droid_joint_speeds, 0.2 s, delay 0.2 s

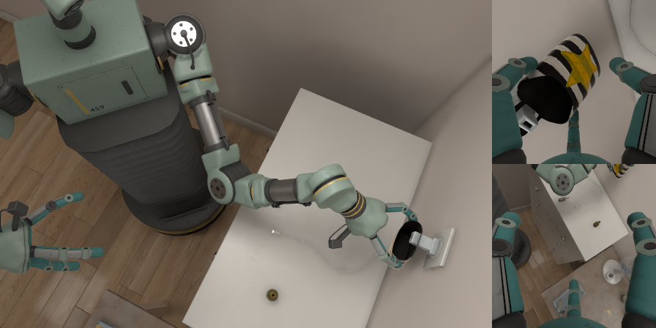R joints 84 41 -40 106 -97 103 -133, 449 -95 381, 5 78 -63, 99 -9 -4, 142, tips 0 -82 147, 71 41 147, -71 41 147. L joints 64 -3 40 92 108 101 137, 637 523 227, 55 55 -63, -44 -45 -78, 105, tips 0 60 147, 52 -30 147, -53 -31 147. Torso joints 465. Camera 647 180 1111, -31 9 -95, 32 95 -1

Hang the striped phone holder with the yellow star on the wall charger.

[0.00, 0.00, 0.00, 0.00, 0.00, 0.00, 0.00, 0.00, 0.000, 0.000, 0.000, 0.000, 0.000, 0.000, 0.000, 0.000, 0.000, 0.00, 0.00, 0.00, 0.00, 0.00, 0.00, 0.00, 0.23, 0.000, 0.065, -0.001, 0.065, -0.035, 0.010, -0.056, -0.028, 0.007, 0.000]
